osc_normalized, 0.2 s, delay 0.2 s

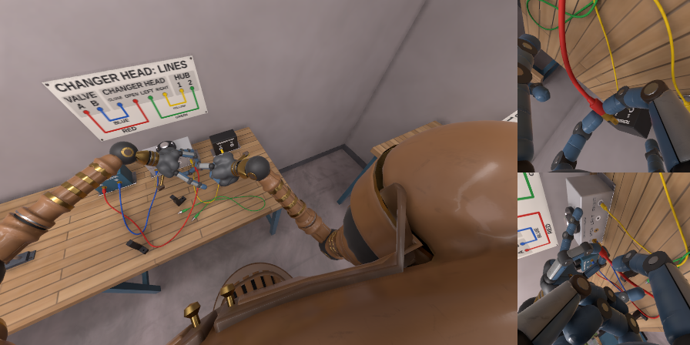R 599 -30 208, 67 52 -53, -74 47 -47, 0, tips 0 28 136, 30 0 179, 0 -24 92, -29 0 179. L 675 15 154, 0 -71 -71, 0 71 -71, 7, tips 0 12 162, 116 0 177, 1 -14 162, -118 0 177. Base. Camera 102 -31 809, 52 -26 -81, -44 -90 0

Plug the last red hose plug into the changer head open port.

[0.000, 0.000, 0.000, 0.000, 0.000, 0.000, 1.00, 0.000, 0.000, 0.000, 0.000, 0.000, 0.000, 0.000, 0.000, 0.000, 0.000, 0.000, 0.000, 0.006, -0.002, 0.000, 0.000, 0.000, 0.000, 1.00, 0.000, 0.000, 0.000, 0.000, 0.000, 0.000, 0.000, 0.000, 0.000, 0.000, 0.000, 0.000, 0.000, 0.000, 0.000]
